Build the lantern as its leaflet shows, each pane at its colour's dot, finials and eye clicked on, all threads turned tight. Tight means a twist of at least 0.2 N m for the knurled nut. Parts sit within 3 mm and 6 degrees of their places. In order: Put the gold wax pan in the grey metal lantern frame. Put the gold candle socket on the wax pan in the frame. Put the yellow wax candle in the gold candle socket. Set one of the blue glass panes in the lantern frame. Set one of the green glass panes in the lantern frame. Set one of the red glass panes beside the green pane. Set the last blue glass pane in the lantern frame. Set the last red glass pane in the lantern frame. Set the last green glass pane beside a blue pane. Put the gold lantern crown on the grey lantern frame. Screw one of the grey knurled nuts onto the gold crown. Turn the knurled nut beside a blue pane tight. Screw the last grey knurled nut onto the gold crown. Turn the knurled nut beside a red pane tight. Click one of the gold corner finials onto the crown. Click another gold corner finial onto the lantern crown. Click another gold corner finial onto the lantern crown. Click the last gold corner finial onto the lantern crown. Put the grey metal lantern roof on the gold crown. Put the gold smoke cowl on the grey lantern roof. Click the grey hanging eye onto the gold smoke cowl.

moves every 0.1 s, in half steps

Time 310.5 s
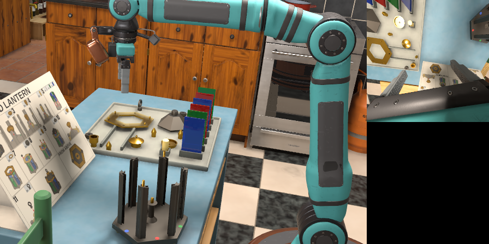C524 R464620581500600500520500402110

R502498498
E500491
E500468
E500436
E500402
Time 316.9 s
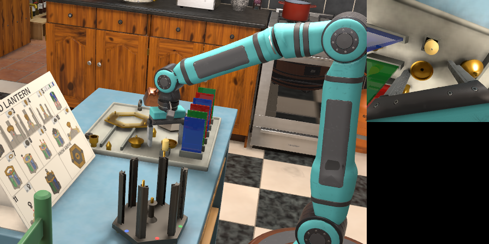C524 R497682616500600500406500465097

R503498499500500500460
R503498499500500500460
R501498498500500500460
R501498498500500500490
R501498498500500500490
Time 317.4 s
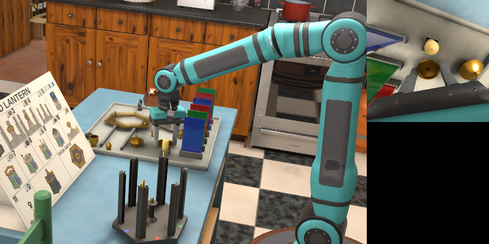C524 R497682616500600500406500465055

R503498499500500500490
hold
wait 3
R501480498
R501458498
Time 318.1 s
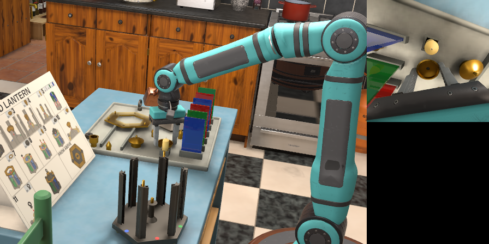C524 R497681616500600500406500465055

R500428500
R503406499
R503388499
R502376494
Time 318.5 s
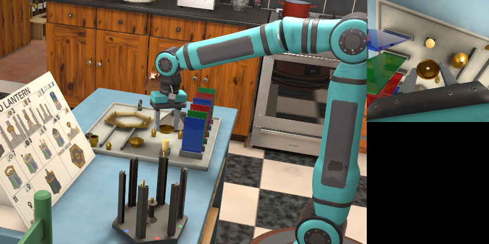C524 R497666616500600500406500465055

R500376470
R501388441
R500414408
R500438385500498500500
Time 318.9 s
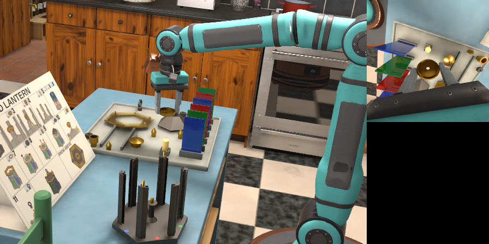C524 R497648605500600501406500465055

R497458371
R497468366497496501500
R498472364
R499476364
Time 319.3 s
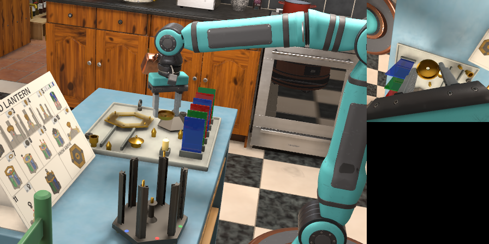C524 R496643583500600501407500463055

R499476362498498499500
R496476363
R496476363498498499500
R497476363
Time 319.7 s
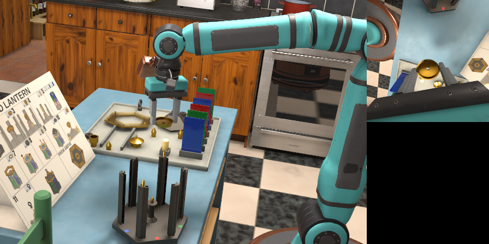C524 R496639561500600501407501463055

R499476364497498501500
R497476363
R498476363498496499500
R498476363
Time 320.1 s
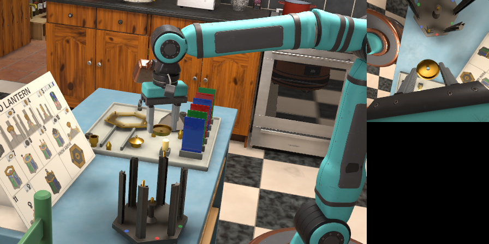C524 R495635538500600501408500461055

R499476363
R497476364
R497482364498498499500
R497492366
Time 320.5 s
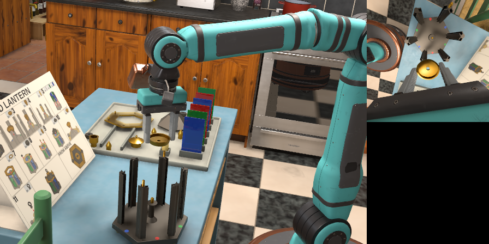C524 R494632515500600501408501460055

R498524384
R497560407497498501500
R499596443
R501616472
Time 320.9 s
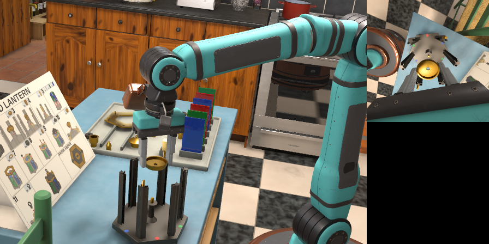C524 R494642501500600500409500459055

R501608492
R501588498
R502558501
R502538501
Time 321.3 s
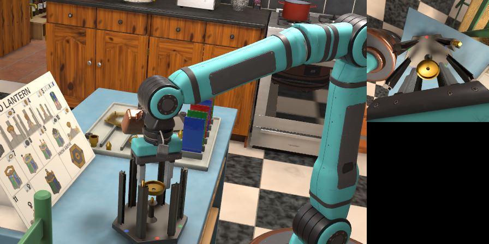C524 R494656500500600500409500459055

R501522503
R501512503
hold
hold
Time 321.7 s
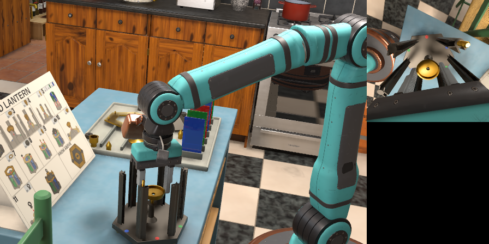C524 R494659500500600500409500459055

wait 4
R501498503
hold
hold
R501500503
R499504502
R498508504
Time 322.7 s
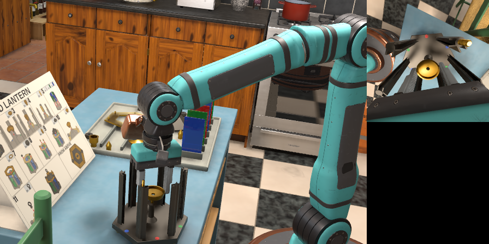C524 R494660500500600500409500459055

R499510502
R499510502
R502510501
R502510501
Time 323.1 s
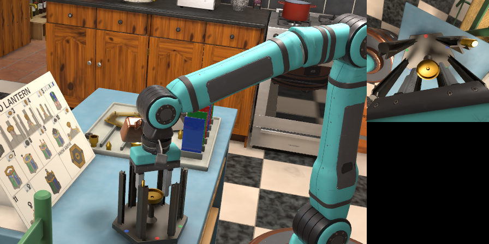C524 R493662500500600500409500459055

R502510501
R502510501
R502510501
R502508501
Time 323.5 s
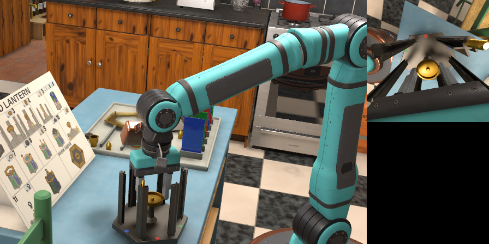C524 R493664500500600500409500459055

hold
hold
hold
R501498503500500500512
hold
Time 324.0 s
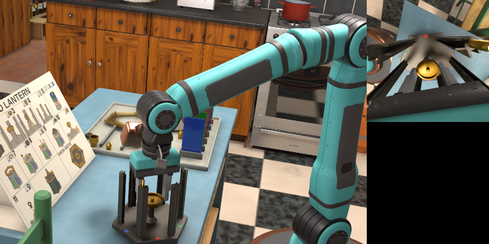C524 R493665500500600500409500459056

hold
hold
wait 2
R502480501
R502458501
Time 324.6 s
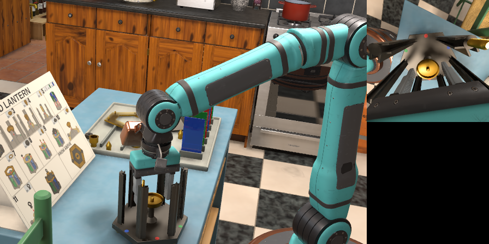C524 R493663501500600500409500459067

R502428501
R502408501
R498388505
R493380516500502500477
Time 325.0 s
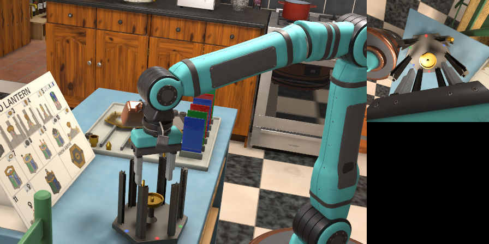C524 R493648501500600500409500459065

R477398547500506500500
R462430582500508500500
R447466608499512502500
R439492620499514502500
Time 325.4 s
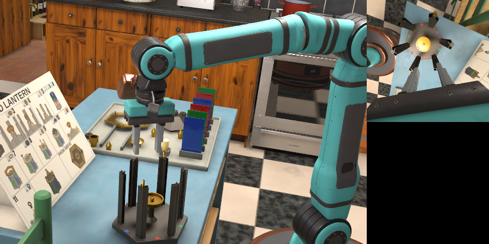C524 R486637514500600499407499464044

R440506625501514503500
R439512625501514503500
R438514624501514504500
R438514625501514504500
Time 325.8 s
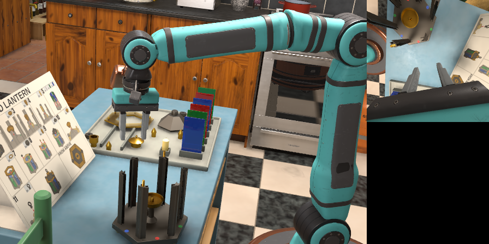C524 R476639534498600499404498472044

R437514625501514504500
R437514626501514502500
R436516626501514502500
R437516625501514502500
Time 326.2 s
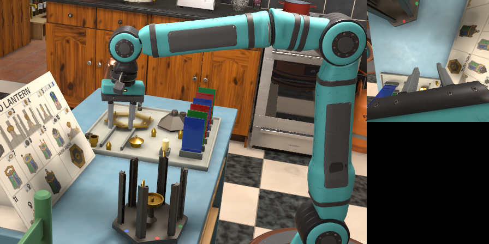C524 R465641555497600499402497480044

R438516626501514504500
R439516625501514504500
R439514625501514504500
R438514624502514502500
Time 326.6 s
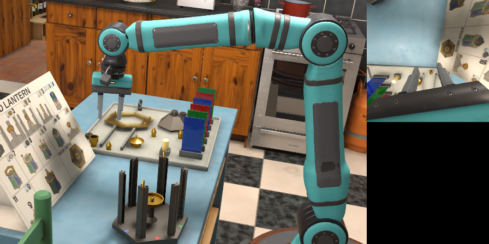C524 R454644576495600499401495488044

R437516625502514502500
R437520624502514502500
R440532621502514504500
R446548610502514504500
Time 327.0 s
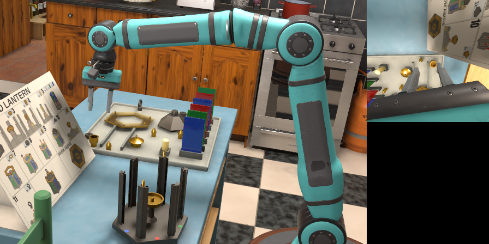C524 R444648596494600499400494496044

R459576582
R474600553502506502500
R487602526
R496586510
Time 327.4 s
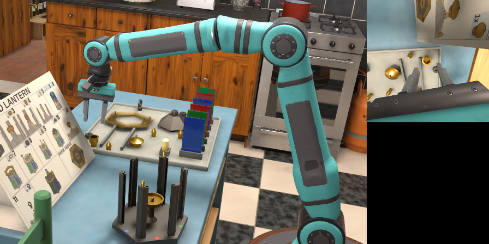C524 R439664606493600500400493499044

R502560500
R502538498
R502522498
hold
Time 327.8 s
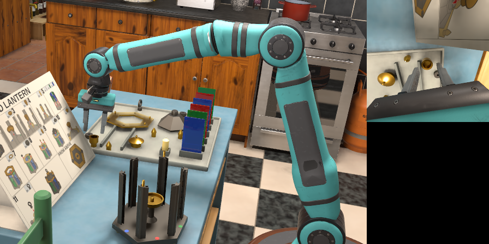C524 R439671606493600500400493499044

hold
hold
R502498498
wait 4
R504496498
hold
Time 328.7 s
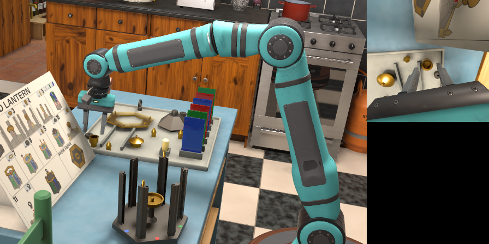C524 R439671606493600500400493499044

hold
hold
E500502
E498517
E494545
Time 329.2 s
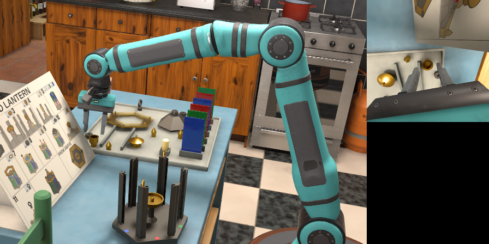C524 R439671606493600500400493499044

E489579
E484610
E481631
E480638
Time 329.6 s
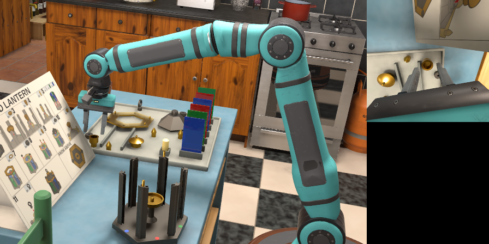C524 R439671606493600500400493499044

E481631
E484609
E489575
hold
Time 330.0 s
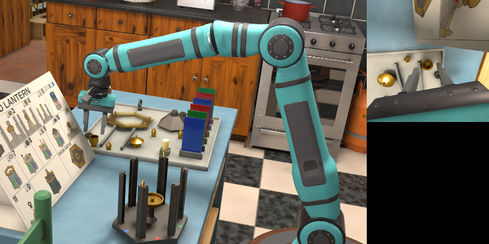C524 R439671606493600500400493499044

hold
hold
hold
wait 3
R502502498
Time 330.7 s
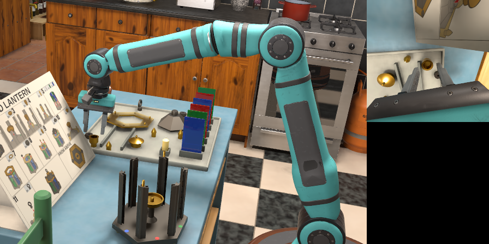C524 R439671606493600500400493499044

R500510496
R500520496
R502526498
R502524498
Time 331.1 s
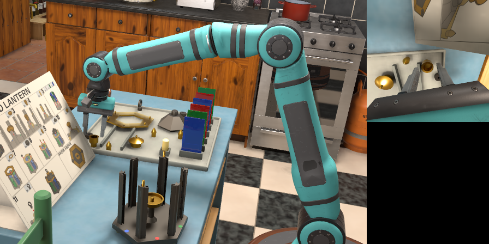C524 R439674605493600500400493499044

R502518498
R502510498
hold
R502500500
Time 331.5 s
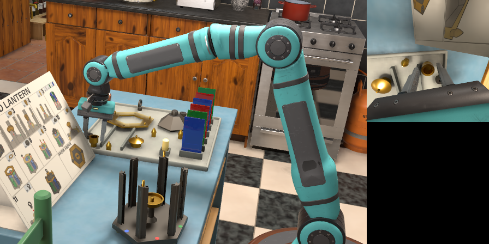C524 R439677605493600500400493499044

hold
R502498498500500500460
R502498498500500500460
R502498498500500500468
